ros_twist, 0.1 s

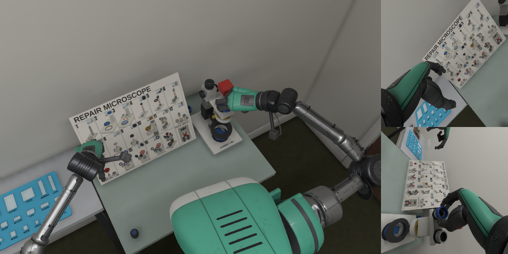R 490 -271 288, 58 0 -82, 40 87 28, 30, tips 14 23 124, 23 68 126, 6 69 125, -10 42 56, -22 41 51. L 501 180 268, 1 1 -100, -97 26 -1, 83, tips 15 2 124, 24 -95 125, 6 -96 125, -10 -40 66, -21 -40 59. Base. Camera -44 184 1229, 47 -27 -84, -48 -88 2

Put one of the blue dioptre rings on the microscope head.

right_twist: {linear: {x: 0.003, y: -0.005, z: -0.002}, angular: {x: 0.00, y: 0.00, z: 0.00}}
right_gripper: {position: 0.015}
right_thumb: {thumb_x: 0.000, thumb_y: 0.000, thumb_z: 0.000}
right_index: {index_x: 0.000, index_y: 0.000, index_z: 0.000}
right_middle: {middle_x: 0.000, middle_y: 0.000, middle_z: 0.000}
right_ring: {ring_x: 0.000, ring_y: 0.000, ring_z: 0.000}
right_little: {little_x: 0.000, little_y: 0.000, little_z: 0.000}
left_twist: {linear: {x: 0.000, y: 0.000, z: 0.000}, angular: {x: 0.00, y: 0.00, z: 0.00}}
left_gripper: {position: 0.083}
left_thumb: {thumb_x: 0.000, thumb_y: 0.000, thumb_z: 0.000}
left_index: {index_x: 0.000, index_y: 0.000, index_z: 0.000}
left_middle: {middle_x: 0.000, middle_y: 0.000, middle_z: 0.000}
left_ring: {ring_x: 0.000, ring_y: 0.000, ring_z: 0.000}
left_little: {little_x: 0.000, little_y: 0.000, little_z: 0.000}
cmd_vel: {linear: {x: 0.000, y: 0.000}, angular: {z: 0.00}}
